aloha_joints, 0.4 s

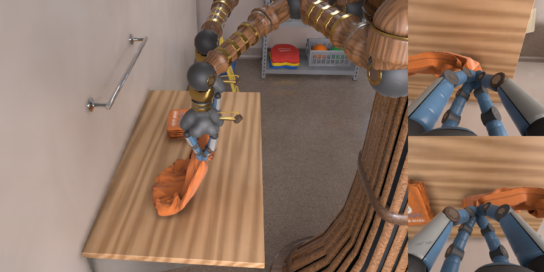R joints 45 91 -102 123 83 -78 35, 558 -133 268, 2 4 -100, 72 69 4, 3, tips 0 -10 180, 14 0 180, 0 12 180, -10 0 181. L joints -71 96 106 121 -84 -74 -97, 561 91 268, 3 -4 -100, -69 72 -4, 2, tips 0 8 181, 10 -1 179, 1 -13 177, -6 -3 182. Torso joints 458. Base. Camera 471 1145 1080, 6 -82 -57, -100 -6 -3
[-1.247, 1.680, 1.846, 2.118, -1.472, -1.289, -1.685, 0.01, 0.000, 0.008, 0.181, 0.010, -0.001, 0.179, 0.001, -0.013, 0.177, -0.006, -0.003, 0.182, 0.788, 1.580, -1.780, 2.149, 1.442, -1.353, 0.610, 0.01, 0.000, -0.010, 0.180, 0.014, 0.000, 0.180, 0.000, 0.012, 0.180, -0.010, 0.000, 0.181, 0.458, 0.000, 0.000, 0.000]

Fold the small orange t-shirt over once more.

[-1.286, 1.643, 1.919, 2.184, -1.395, -1.265, -1.728, 0.00, 0.000, -0.021, 0.161, -0.025, 0.000, 0.153, 0.000, 0.018, 0.155, 0.036, 0.000, 0.152, 0.797, 1.531, -1.854, 2.216, 1.358, -1.341, 0.682, 0.00, 0.000, 0.018, 0.161, -0.023, 0.000, 0.153, 0.000, -0.023, 0.153, 0.029, 0.000, 0.151, 0.455, 0.000, 0.000, 0.000]
